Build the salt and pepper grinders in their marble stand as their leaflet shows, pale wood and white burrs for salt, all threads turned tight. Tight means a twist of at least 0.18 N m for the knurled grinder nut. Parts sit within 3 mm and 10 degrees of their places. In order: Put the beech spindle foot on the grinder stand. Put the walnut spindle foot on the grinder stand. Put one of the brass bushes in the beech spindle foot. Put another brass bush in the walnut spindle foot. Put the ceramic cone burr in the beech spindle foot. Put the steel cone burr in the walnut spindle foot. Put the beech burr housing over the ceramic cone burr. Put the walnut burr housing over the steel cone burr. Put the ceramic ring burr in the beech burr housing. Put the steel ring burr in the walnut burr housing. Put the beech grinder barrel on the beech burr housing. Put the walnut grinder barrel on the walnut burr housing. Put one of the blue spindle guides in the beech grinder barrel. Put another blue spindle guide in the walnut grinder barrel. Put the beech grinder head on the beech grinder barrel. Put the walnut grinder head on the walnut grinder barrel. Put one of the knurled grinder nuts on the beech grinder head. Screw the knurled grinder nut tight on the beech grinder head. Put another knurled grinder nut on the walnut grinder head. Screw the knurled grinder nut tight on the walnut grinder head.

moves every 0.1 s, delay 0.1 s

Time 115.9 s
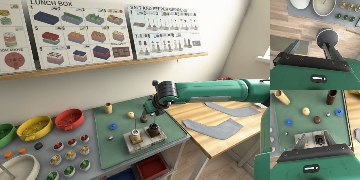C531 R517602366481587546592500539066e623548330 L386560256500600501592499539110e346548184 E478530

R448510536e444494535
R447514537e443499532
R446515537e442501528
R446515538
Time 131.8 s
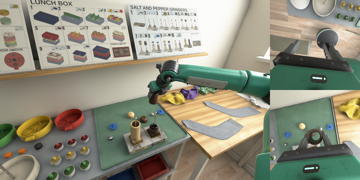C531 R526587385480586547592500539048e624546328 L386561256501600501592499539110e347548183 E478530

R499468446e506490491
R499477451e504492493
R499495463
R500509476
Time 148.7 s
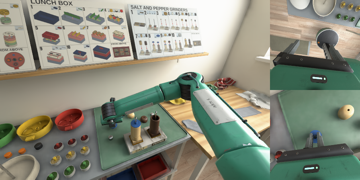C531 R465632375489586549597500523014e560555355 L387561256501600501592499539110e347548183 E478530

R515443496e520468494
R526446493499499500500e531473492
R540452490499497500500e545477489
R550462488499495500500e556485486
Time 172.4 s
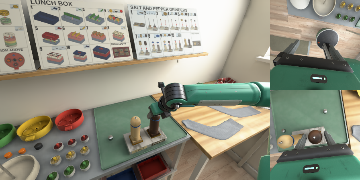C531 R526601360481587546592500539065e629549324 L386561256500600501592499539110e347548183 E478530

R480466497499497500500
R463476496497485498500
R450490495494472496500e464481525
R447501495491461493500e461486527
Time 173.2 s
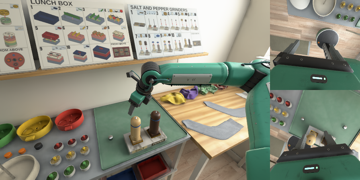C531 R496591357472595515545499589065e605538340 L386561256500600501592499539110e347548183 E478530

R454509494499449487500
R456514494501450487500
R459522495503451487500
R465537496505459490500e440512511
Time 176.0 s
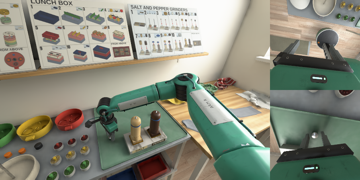C531 R465638353500600500433500575042e555557355 L387560256501600501592499539110e347548183 E478530

hold
hold
R502499499501500500460
R502499500501500500460
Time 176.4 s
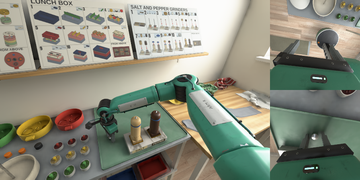C531 R465640352500600500433500575027e555558355 L387560256501600501592499539110e347548183 E478530

R501499500500500500473
hold
R501499499
hold
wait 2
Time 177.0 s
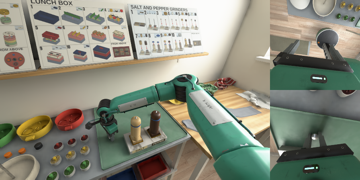C531 R465640353500600500433500575025e555558355 L387560256501600501592499539110e347548183 E478530

R501487499
R502474499
R503455499e507476498
R506445498500497500500e510471497
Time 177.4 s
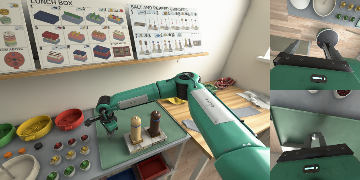C531 R466631352500600500433500574025e557553355 L387560256501600501592499539110e347548183 E478530

R511443498500485500500e515472496
R517453497500470500500e519481496
R520465497500458500500e520488496
R520473498499450500500e519494497
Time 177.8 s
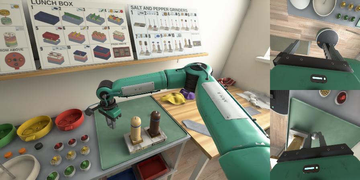C531 R471611352499600501411499545025e565544353 L387561256501600501592499539110e347548183 E478530

R520478498499447499500e518498498
R521480497500447499500e519499498
R523482496500446500500e521500497
R524483496499446500500e523500496
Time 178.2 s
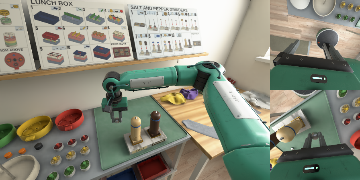C531 R479604351500600501402500480025e571543352 L387561256501600501592499539110e347548183 E478530

R524483496499446499500
R524483496500447499500
R525483496500450500500
R526482496500456500500
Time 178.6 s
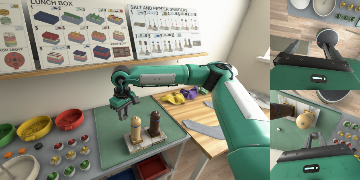C531 R488597350500600500443500418025e580543351 L387561256501600501592499539110e347548183 E478530

R522485496500470500500e519498494
R517489497500485500500
R511493498500494499500
R507495499
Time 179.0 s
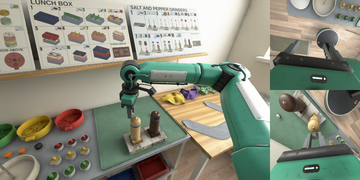C531 R496591349499600500477500403025e589543348 L386561256501600501592499539110e347548183 E478530

R503497499
hold
R501499499
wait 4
R506501498
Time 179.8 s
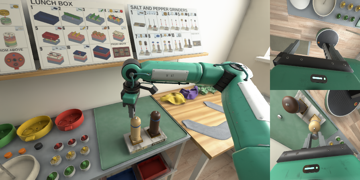C531 R497591349500600501478501403025e590543348 L387561256501600501592499539110e347548183 E478530

R511502496
R512503496
R510503497
R505504498499500500500
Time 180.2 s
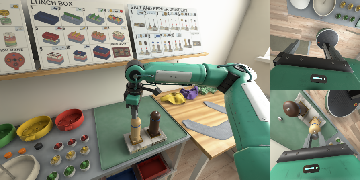C531 R500592348500600501478501403025e593544347 L386561256501600501592499539110e347548183 E478530

R502505499
R501505499
R501505499
R502503499
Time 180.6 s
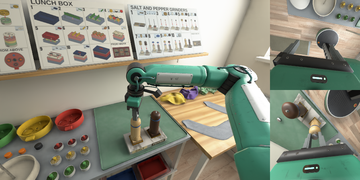C531 R501594347500600500478500403025e594545347 L387561256501600501592499539110e347548183 E478530

hold
hold
hold
R501500499500524500500e500495499
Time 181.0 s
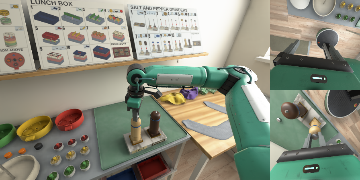C531 R501595348500600500478500403025e595546347 L387561256501600501592499539110e347548183 E478530

R501500499500549500500
R500500499500561500500
R500500499500562500500e499493499
R501500500500561500500
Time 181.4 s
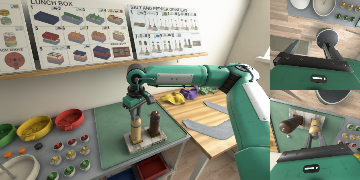C531 R501595348500600500422500437025e595544346 L386561256501600501592499539110e347548183 E478530

R501500499500561500500
R501500499500562500500e499492498
R501500499501562500500
R501500500501562500500
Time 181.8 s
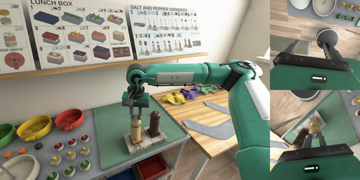C531 R501595347500600500402500521025e595540345 L386561256501600501592499539110e347548183 E478530

R500500500500561500500e498490498
R500500500500561500500
R501500500500561500500
R501500499501562500500e498492498
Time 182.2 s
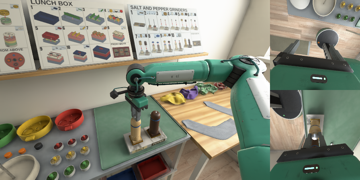C531 R501595348500600500464500593025e594536344 L386561256501600501592499539110e347548183 E478530

R501500499501562500500
R501500500500562500500e498489497
R501500500500562500500
R501500500500562500500
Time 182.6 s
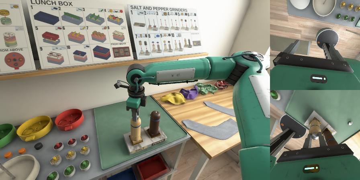C531 R501595348500600500549500587025e594531343 L386561256501600501592499539110e347548183 E478530

R501500499500562500500e497490497
R501500500500561500500
R501500500500562500500e496487496
R501500500500562500500
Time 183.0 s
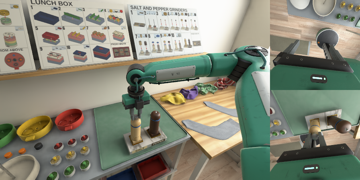C531 R501595348500600500599500516025e594527341 L386561256501600501592499539110e347548183 E478530

R501500499500561500500
R501500499500562500500e496487495
R501500499500561500500
R501500499500562500500
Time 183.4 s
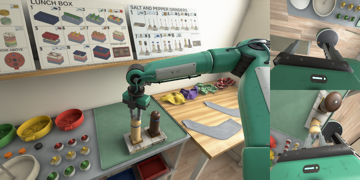C531 R501595348500600500582500443025e593523340 L386561256501600501592499539110e347548183 E478530

R501500500500558500500e495487495
R501500500500538500500
hold
R501500499500502500500
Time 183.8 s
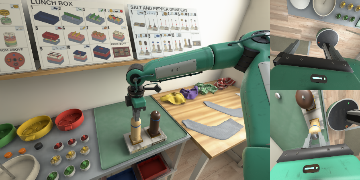C531 R501595348500600500530500404025e591517338 L386561256501600501592499539110e347548184 E478530

hold
R501500500500500500512
hold
R501500499
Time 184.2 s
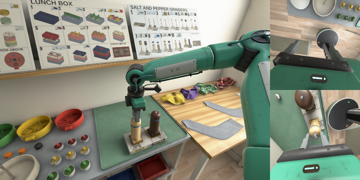C531 R501595348500600500529500404037e591517337 L386560256501600501592499539110e347548183 E478530

hold
R501499499500496500500
R501499500500475500500
R501499500500453501500
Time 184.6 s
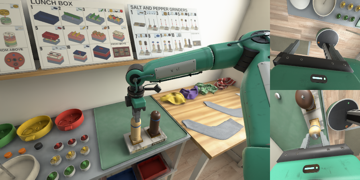C531 R501595348500600500534500406037e591517338 L386560256501600501592499539110e347548183 E478530

R502500499500441501500e504514506
R502500499500438500500
R501499499500438500500
R500499499500439500500e501512505
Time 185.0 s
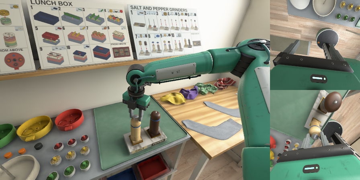C531 R501596348500600500593500463037e593523340 L386561256501600501592499539110e347548183 E478530

R501499500500439500500
R501500500500438500500
R501500499500437501500e501511504
R501499499500438501500
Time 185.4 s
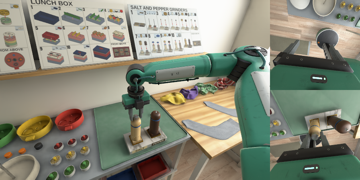C531 R501595348500600500588500548037e594528342 L387561256501600501592499539110e347548183 E478530

R501499499500439500500
R501500499500438500500
R500500499500438500500e500511504
R501499499500439500500
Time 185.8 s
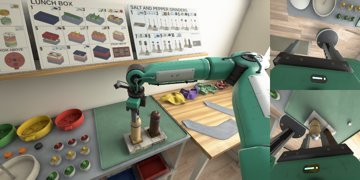C531 R501595348500600500518500598037e594533343 L387561256501600501592499539110e347548183 E478530

R501499499500438500500e500508503
R501499499499438500500
R501499499499438500500
R501500499500439500500e500510503
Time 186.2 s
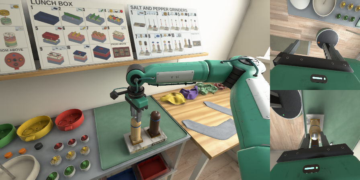C531 R501595348500600500427500568037e594538345 L386561256501600501592499539110e347548183 E478530

R502500499500439500500
R501499499500439500500e500507502
R501499499499438500500
R501499499500438500500e500507502
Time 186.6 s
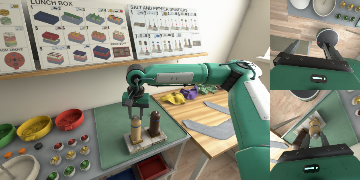C531 R501595347500600500400500498037e594540346 L387561256501600501592499539110e347548183 E478530

R502500500500438500500
R501499500500439500500e500507502
R501499500499438500500
R501499499500443500500
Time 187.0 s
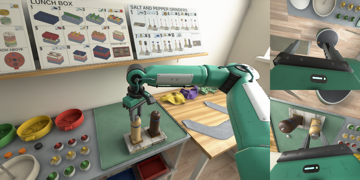C531 R501595348500600500438500422037e595544346 L386560256501600501592499539110e347548183 E478530

R501500499500462500500e500503501
hold
hold
R501499499500500500500
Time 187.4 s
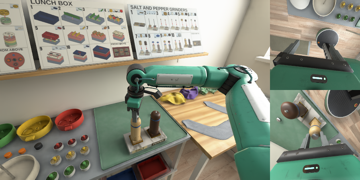C531 R501595348500600500478500403037e594545347 L387560256501600501592499539110e347548183 E478530

hold
hold
R501499499500500500463
hold
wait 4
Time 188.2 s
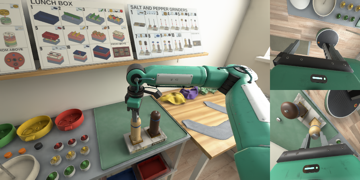C531 R501595347500600500478500402025e594545347 L387561256501600501592499539110e347548183 E478530

R501500500500504500500
R501500499500525500500
R501500499501547500500
R501500499501559500500e499494499
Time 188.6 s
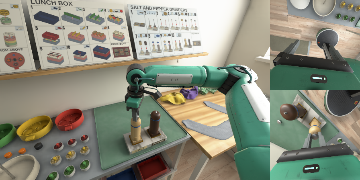C531 R501595348500600500465500406024e594545347 L386561256501600501592499539110e347548183 E478530

R501500499500561500500
R501500499500562500500e500491498
R501500499501562500500
R501500499501562500500
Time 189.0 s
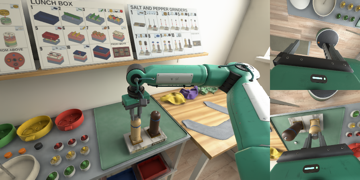C531 R501595347500600500406500466024e594542346 L386561256501600501592499539110e347548183 E478530

R501500500500561500500e499492498
R501500500500561500500
R501500499500561500500
R501500499501561500500e498490498
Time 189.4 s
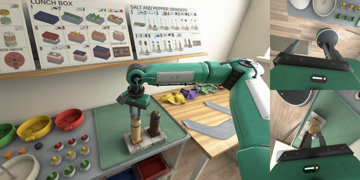C531 R501595348500600500414500551024e595538345 L386560256501600501592499539110e347548183 E478530

R501500500500561500500
R501500500500562500500
R501500500500562499500e497490498
R501500499500562499500
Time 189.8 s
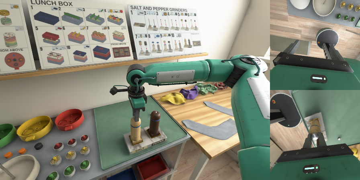C531 R501595348499600500485500599024e595535344 L386561256501600501592499539110e347548183 E478530

R501500499500562500500e496489497
R501500499500562500500
R501500499500561500500e496489497
R501500500500562500500
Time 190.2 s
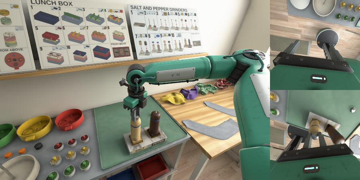C531 R501595348500600500567500574024e594531343 L386561256501600501592499539110e347548183 E478530

R501500500500562500500e497488496
R501500500500561500500
R501500499500562500500
R501500499500561500500e496487496
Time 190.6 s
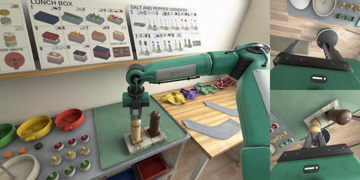C531 R501595348500600500600500494024e593525341 L386560256501600501592499539110e347548184 E478530

R501500499500561500500
R501500499500562500500
R501500500500558500500e496487495
R501500500500538500500
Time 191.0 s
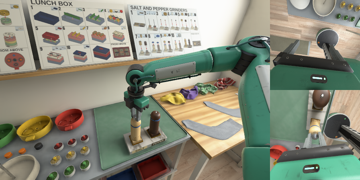C531 R501595348500600500559500420024e592520339 L386561256501600501592499539110e347548183 E478530

hold
hold
R501500499500500501500
hold
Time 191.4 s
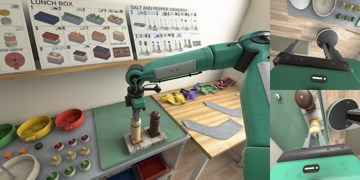C531 R501595348500600500530500404024e591518338 L386561256501600501592499539110e347548183 E478530

R501500499500500500513
hold
hold
hold
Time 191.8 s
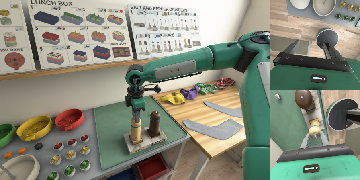C531 R501596348500600500529500404037e591518338 L386561256501600501592499539110e347548183 E478530

R501499499500496501500
R501499500500475501500
R501499500500453500500
R501499500500441500500e502513506
